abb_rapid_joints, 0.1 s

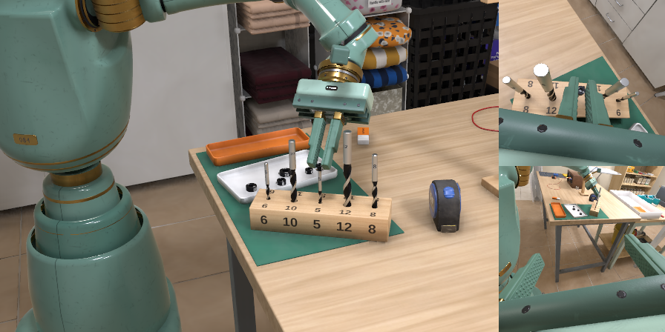R joints 63 33 -19 108 -91 101 -89, 436 -97 293, -20 94 -27, 88 30 38, 110. L joints 84 111 -87 80 151 -53 137, 383 703 113, 73 -7 -68, -10 -100 0, 11. Torso joints 263. Camera 1251 901 548, -84 -30 -44, -30 95 -7
T_ROB_R: MoveAbsJ [63.0,33.2,-19.1,108.0,-90.8,101.2,-88.7], vmax, fine, tool0;
T_ROB_R: g_MoveTo 110.0;
T_ROB_L: MoveAbsJ [83.9,111.2,-86.6,79.8,151.4,-52.9,136.5], vmax, fine, tool0;
T_ROB_L: g_MoveTo 11.0;
Set_torso [262.9];

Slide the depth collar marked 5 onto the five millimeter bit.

T_ROB_L: MoveAbsJ [84.3,111.3,-87.5,80.1,151.4,-52.0,135.7], vmax, fine, tool0;
T_ROB_L: g_MoveTo 6.3;
